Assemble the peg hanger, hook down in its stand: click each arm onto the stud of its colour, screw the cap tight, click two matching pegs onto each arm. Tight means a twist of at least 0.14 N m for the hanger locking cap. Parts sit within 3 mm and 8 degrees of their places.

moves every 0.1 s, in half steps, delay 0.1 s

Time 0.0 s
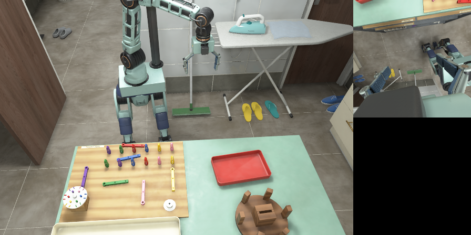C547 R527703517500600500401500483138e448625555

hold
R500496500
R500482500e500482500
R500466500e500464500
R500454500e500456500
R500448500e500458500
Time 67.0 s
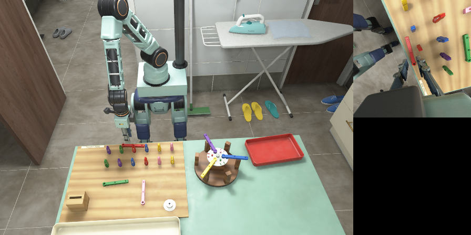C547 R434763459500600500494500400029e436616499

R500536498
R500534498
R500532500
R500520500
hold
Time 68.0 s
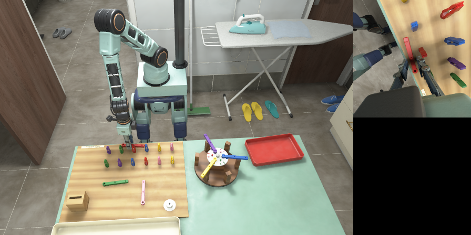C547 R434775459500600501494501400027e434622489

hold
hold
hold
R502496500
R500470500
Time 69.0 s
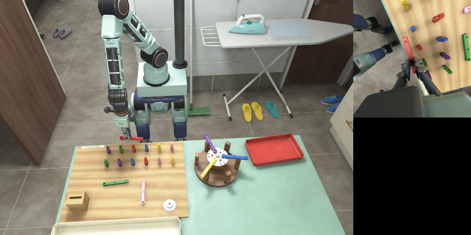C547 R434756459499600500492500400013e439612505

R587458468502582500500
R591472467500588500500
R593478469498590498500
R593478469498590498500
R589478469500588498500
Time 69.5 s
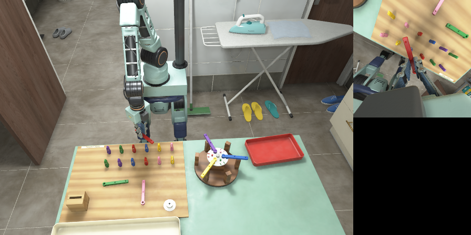C547 R456744451499600500427500432013e456607508

R589480469500588498500
R593480467498592498500
R591480469498590498500
R591482469500590498500
R591484469500590498500e527510473
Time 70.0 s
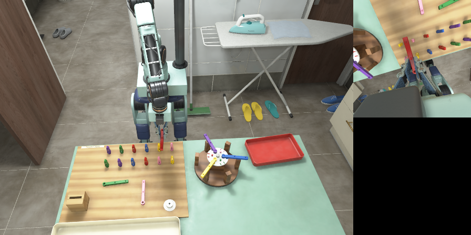C547 R483737442499600500401499517013e468607503

R591488469500590498500
R589490469498588498500
R589490469498590500500
R591490469498592500500
R591492469498590498500
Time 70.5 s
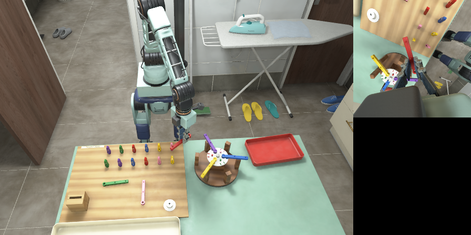C547 R506734435499600501441499581013e476610497

R587498472498586498500
R572516476500572498500
R554534482500554498500
R529544489498530498500
R508542497
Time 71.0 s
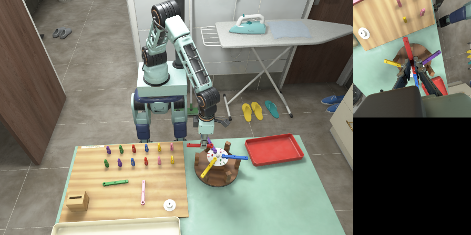C547 R528738427500600501511499599013e491618488

R498526502
R498508500
hold
hold
R500520500500502502500
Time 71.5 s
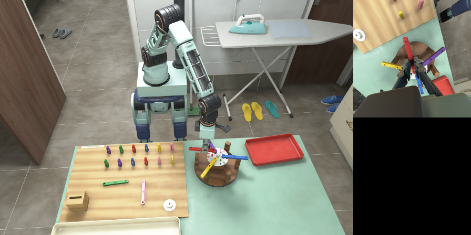C547 R528743427500600500512500599013e491619487

R500538500502502504500
R500534500
R500522500
R498516502498500500500
R498520500
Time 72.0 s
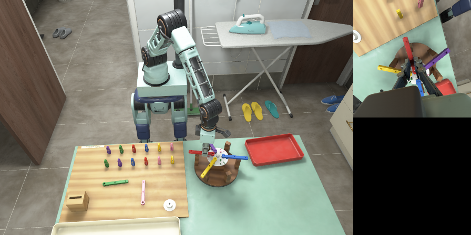C547 R527751428498600501513499599013e494623483

R500522500
R498524500
R498530500
R498536500
R498536502
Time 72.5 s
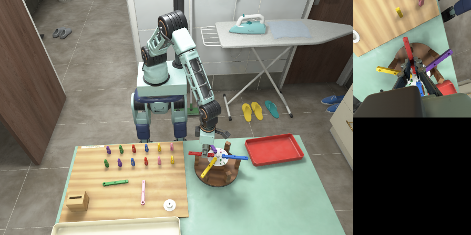C547 R528752427499600500513500599013e495624482

R498534502
R498514500e495506493
R500494500
R500490500
hold
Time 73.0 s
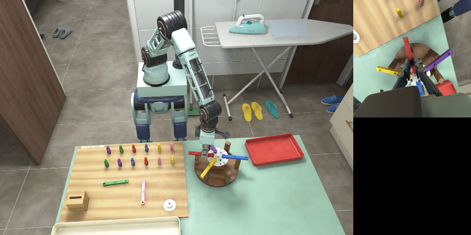C547 R528752427498600501513500599013e493623482

R500496500
hold
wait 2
R500506500
R500510500500498500513
R500508500
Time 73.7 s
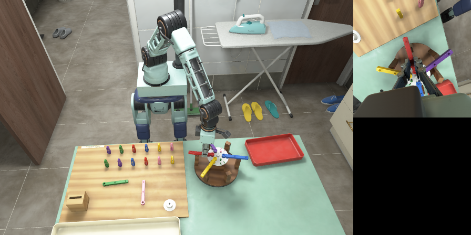C547 R528752427498600501513499599013e494623482

hold
hold
R500496500
R500470500
R496442496500502500500
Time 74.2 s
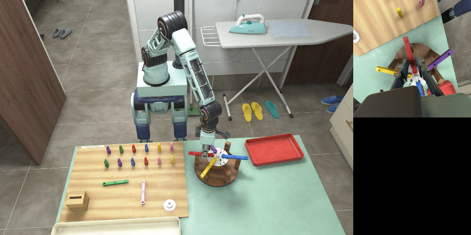C547 R528752427498600501512499599026e494623482

R474434487500514500500
R446444472500530500503
R416474455500546500503
R397502444500558500500
R388520439500562498500
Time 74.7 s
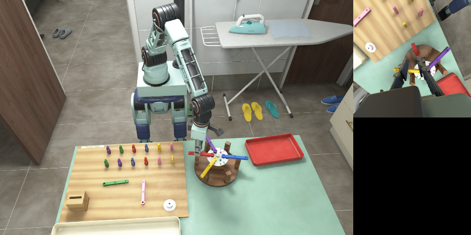C547 R514739420498600501538500592029e487619485

R386528439498564498500
R388536441498562500500e471530455
R395544442498560500500e472538449
R395550442498560500500e474544447
R397552444498560500500e472548447
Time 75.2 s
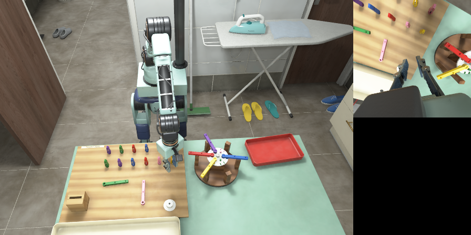C547 R484748403500600501583500555029e479628472

R395554444498558500500
R399556447498556500500
R418560457498546500500
R442562469498532500500e491558461
R472550483498516500500e505540475
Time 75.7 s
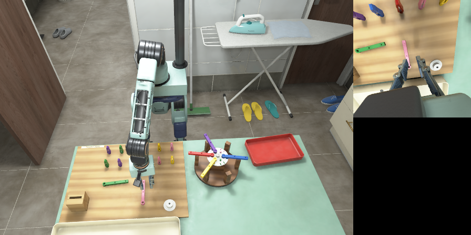C547 R458764390501600501600499508029e472645458

R495534495e507520489
R502518500e504506498
hold
hold
hold
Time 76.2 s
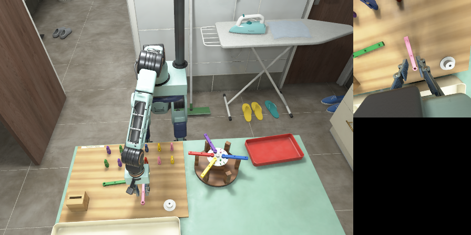C547 R456771389501600500600499504029e472648457

hold
R500518500500500502500
R502534500500500502471
R502528500
hold
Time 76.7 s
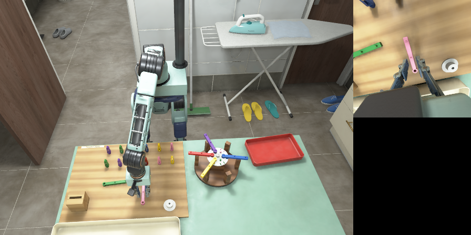C547 R456775389500600501600500504023e473650456

hold
hold
hold
R500494500
R500470500
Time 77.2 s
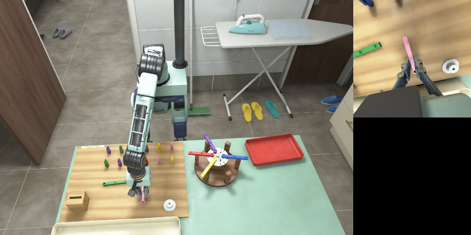C547 R456775389500600500600500504013e473650455

R502442502500496500500
R517418508500474500500
R534410516500448500500
R549422524502422500500
R558442529502404502500
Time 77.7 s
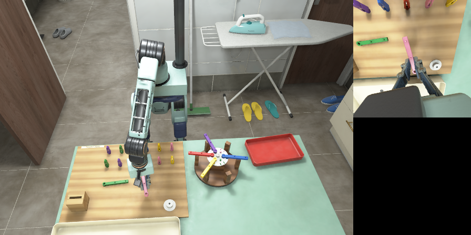C547 R463755392500600499592501540013e474636464

R560454531502398502500
R562458533502398500500e490462535
R562458533502396500500e486466534
R562458531502396500500
R562462531502398500500
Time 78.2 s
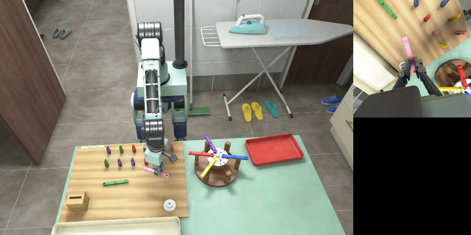C547 R478744400499600499528501596013e473627473

R562468531502396500500
R562472531502398500500
R562478531502398500500
R562484531502398502500
R562488531502396502500
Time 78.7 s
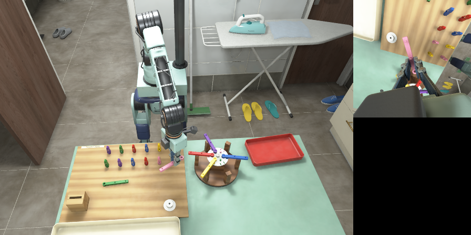C547 R495736408499600499436500577013e473621480

R562492531502396500500
R560494531502396500500e492498501
R560494531502398500500e492500499
R562496531502398500500e498502496
R562498531502398500500e499504494
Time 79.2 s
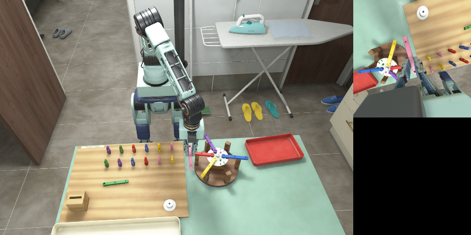C547 R512734417499600500401499489013e472619482

R562498531502396500500e501506492
R562498531500396500500e501508490
R562498531500398500500
R562500531502398500500
R562500531502398500500
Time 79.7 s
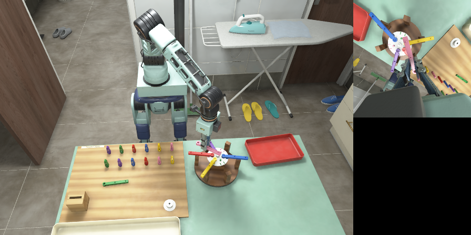C547 R529733426499600500453499411013e473621479

R562500531500398500500
R562500531500398498500
R562504531500396500500
R560508529500400500500e512530468
R551520526500414500500e512534468
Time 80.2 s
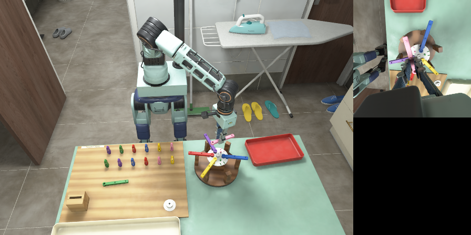C547 R547734435499600500555500417013e476628472

R541532521500430500500
R523542511500460498500
R508542503
R498528500
hold
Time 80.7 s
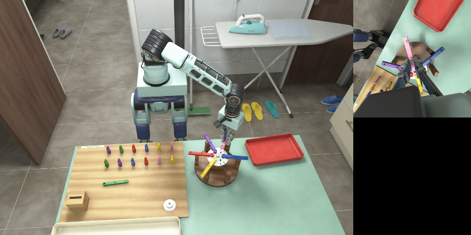C547 R553744438500600500580500439013e479634467

hold
hold
R498518500504502500500
R498534498506504499500
R498532496
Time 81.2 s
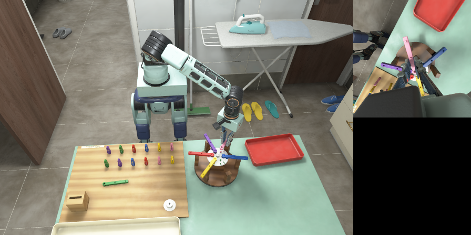C547 R552746438500600501579501439013e479635466

R500520498
R500516502500500500500
R500520500
R500524500
R500524500
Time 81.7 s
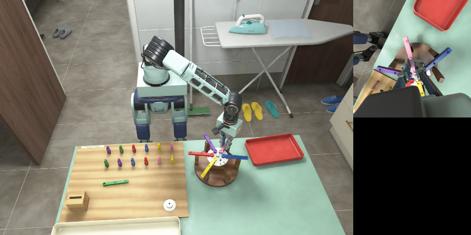C547 R552752438500600502578501438013e481639463

R498530500
R498538500
hold
R498534500
R500514500
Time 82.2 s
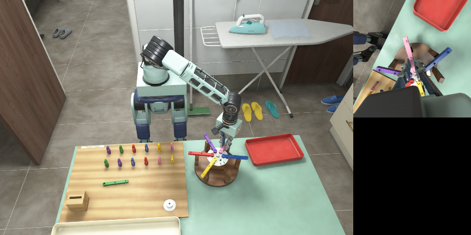C547 R552752438501600502578500438013e481639463

R500494500
R500490500
hold
hold
hold
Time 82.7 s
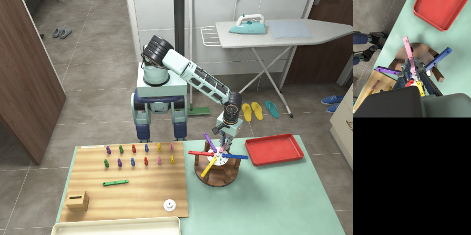C547 R552751438500600503578501438013e480639464

hold
hold
R498504500
R498510498500500500513
hold
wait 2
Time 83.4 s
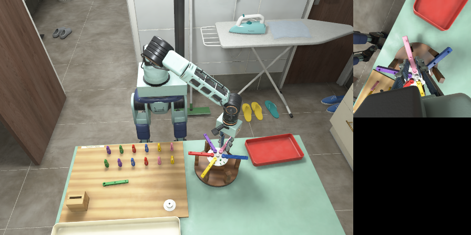C547 R552752437500600503578501438026e480639463

R500496500
R500472500
R496444498e484478514
R467430494500504500500e462466523
R432438484500510502503e445458529
